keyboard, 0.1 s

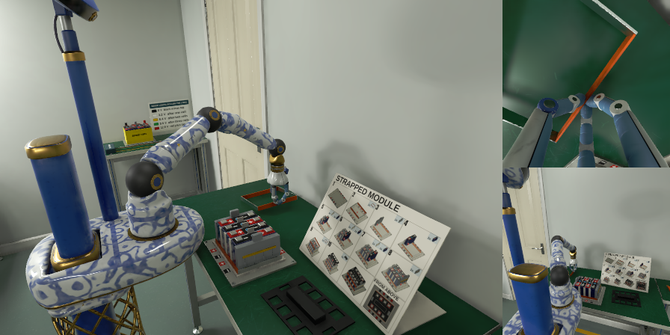R 86 630 1289, 0 100 -1, 50 -1 -86, 0, tips 0 -9 145, 4 4 145, -6 4 144. Base. Camera 665, -2 34 94, 100 6 0

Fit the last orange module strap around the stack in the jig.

> d4 r19 s12 q4 z33
